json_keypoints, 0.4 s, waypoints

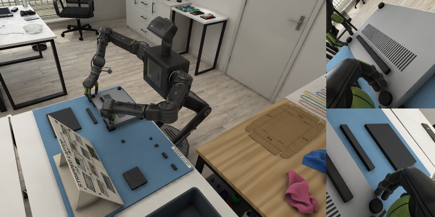R 448 -191 57, 0 -1 -100, 90 44 0, 36, tips 15 21 124, 23 72 125, 6 72 125, -10 41 62, -21 39 57. L 448 104 58, 0 0 -100, 22 97 0, 36, tips 15 -22 124, 24 -72 126, 7 -72 125, -10 -40 63, -22 -39 56. Base. Camera 782 1019 954, -47 -61 -64, -83 56 7
{"right": {"points": [447.9, -189.9, 177.0, 422.9, -203.2, 57.1, 473.0, -178.7, 56.9], "thumb": [15.1, 21.2, 123.9], "index": [23.4, 72.1, 125.1], "middle": [6.1, 71.9, 125.1], "ring": [-9.8, 40.6, 61.9], "little": [-21.3, 39.5, 57.3]}, "left": {"points": [447.9, 103.5, 178.0, 454.1, 131.2, 58.2, 441.7, 77.1, 57.9], "thumb": [15.1, -21.5, 124.2], "index": [24.1, -72.1, 125.6], "middle": [6.7, -72.0, 125.5], "ring": [-10.0, -40.4, 63.4], "little": [-21.6, -39.4, 55.7]}, "base": [0.0, 0.0, 0.000]}

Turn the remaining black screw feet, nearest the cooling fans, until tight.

{"right": {"points": [448.4, -190.4, 177.2, 434.1, -213.9, 57.2, 464.1, -167.6, 57.2], "thumb": [14.9, 21.2, 123.7], "index": [23.3, 72.2, 125.0], "middle": [6.1, 72.0, 125.0], "ring": [-9.7, 39.5, 65.6], "little": [-21.3, 39.4, 58.6]}, "left": {"points": [447.5, 104.4, 177.7, 439.2, 130.9, 57.8, 456.4, 78.5, 57.7], "thumb": [15.0, -21.1, 124.2], "index": [24.2, -71.9, 125.6], "middle": [6.8, -71.7, 125.4], "ring": [-10.0, -40.4, 66.2], "little": [-21.1, -38.4, 59.0]}, "base": [-0.1, 0.0, 0.000]}
